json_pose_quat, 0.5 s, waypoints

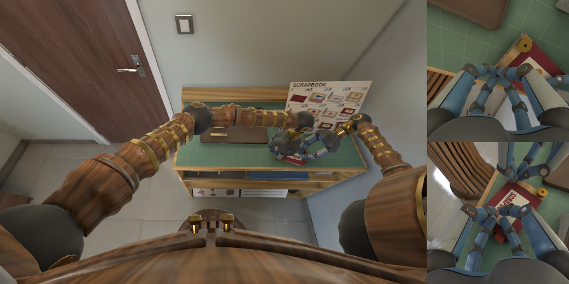R 474 -496 42, -26 72 -65, 82 -19 -54, 16, tips 0 -18 179, 18 -1 179, 0 18 179, -18 -1 179. L 481 -362 45, 0 0 -100, 89 -45 0, 6, tips 0 12 176, 14 -1 177, -1 -14 177, -15 2 177. Base. Camera 101 -6 848, 50 -1 -87, -3 -100 0
{"right": {"position": [0.474, -0.496, 0.042], "rotation": [0.410, -0.765, -0.487, -0.094], "gripper": 0.016, "thumb": [0.000, -0.018, 0.179], "index": [0.018, -0.001, 0.179], "middle": [0.000, 0.018, 0.179], "ring": [-0.018, -0.001, 0.179]}, "left": {"position": [0.481, -0.362, 0.045], "rotation": [0.001, -0.853, -0.522, -0.001], "gripper": 0.006, "thumb": [0.000, 0.012, 0.176], "index": [0.014, -0.001, 0.177], "middle": [-0.001, -0.014, 0.177], "ring": [-0.015, 0.002, 0.177]}, "base": [0.000, 0.000, 0.000]}

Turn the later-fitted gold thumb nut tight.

{"right": {"position": [0.473, -0.495, 0.036], "rotation": [0.411, -0.766, -0.486, -0.093], "gripper": 0.030, "index": [0.018, 0.000, 0.179], "middle": [-0.002, 0.032, 0.184], "ring": [-0.039, 0.003, 0.186]}, "left": {"position": [0.481, -0.363, 0.045], "rotation": [0.002, -0.639, -0.769, 0.000], "gripper": 0.036, "thumb": [0.000, 0.028, 0.179], "index": [0.028, 0.000, 0.179], "middle": [0.000, -0.028, 0.179], "ring": [-0.027, 0.000, 0.179]}}
